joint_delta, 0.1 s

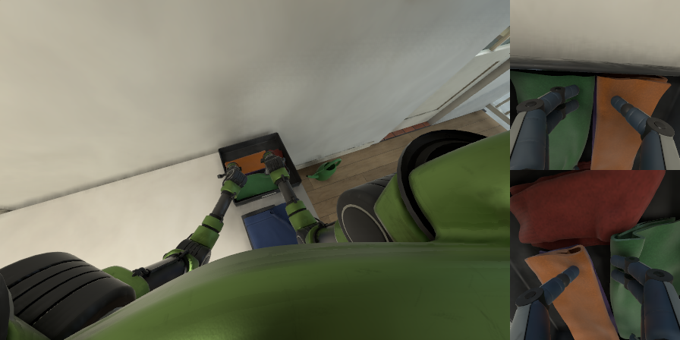R joints -4 -7 92 -12 -37 -162, 516 -204 58, 16 1 -99, -98 12 -15, 44, tips 0 -31 145, 12 30 147, -12 30 147. L joints -37 3 81 -39 -50 -124, 502 -8 58, 16 1 -99, 99 5 16, 45, tips 0 31 145, 12 -31 147, -12 -30 147. Torso joints 771. Base. Camera 93 -17 955, 42 -11 -90, -26 -97 0

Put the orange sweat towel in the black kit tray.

R499496511504483495501t500500500i500500500m500500500 L497496513513487489499t500500500i500500500m500500501 B500500500
